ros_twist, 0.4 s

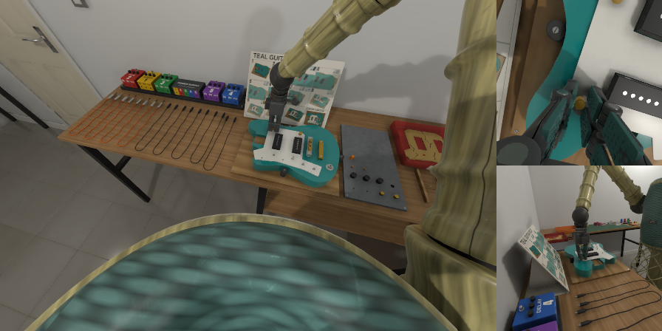R 736 -35 82, 0 0 -100, -99 10 0, 16. Base. Head 7 55. Camera 122 9 635, 57 7 -82, 12 -99 0

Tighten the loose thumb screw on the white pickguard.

twist: {linear: {x: -0.002, y: 0.000, z: 0.027}, angular: {x: 0.00, y: -0.01, z: 2.08}}
gripper: {position: 0.023}
cmd_vel: {linear: {x: 0.000, y: 0.000}, angular: {z: 0.000}}
head: {pan: 0.00, tilt: 0.00}
